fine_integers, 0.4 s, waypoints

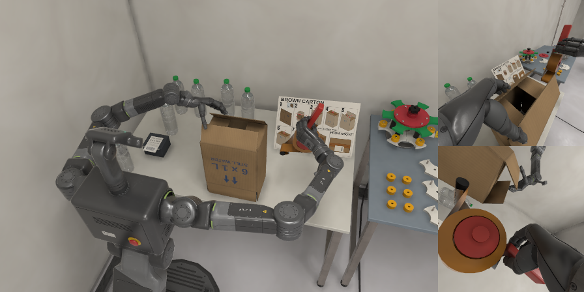R 529 -554 1230, 100 1 2, -1 98 21, 16, tips 15 31 124, 20 63 125, 5 61 125, -13 59 122, -28 59 109. L 510 -161 1195, -23 -53 -81, -86 50 -8, 96, tips 15 13 123, 21 -106 124, 4 -106 125, -13 -107 122, -28 -104 102. Base. Camera -546 -588 2228, 64 26 -73, 30 -95 -7
52861,-55430,123014,1559,15457,1748,1606,1483,3095,12441,2048,6276,12502,481,6125,12516,-1272,5889,12184,-2788,5912,10905,50952,-16097,119451,12737,-22665,5026,9600,1509,1262,12277,2115,-10550,12398,391,-10611,12544,-1293,-10724,12161,-2838,-10444,10218,0,0,0

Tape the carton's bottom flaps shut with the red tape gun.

52848,-55453,123094,1558,15462,1676,115,1270,6199,11069,1992,4710,11905,441,5364,12249,-1142,5297,12012,-2782,5909,10907,50911,-16096,117626,12814,-22780,4856,8674,1476,12,12527,2115,-9642,12603,419,-10272,12530,-1285,-9761,12172,-2771,-9733,10597,37,-30,0
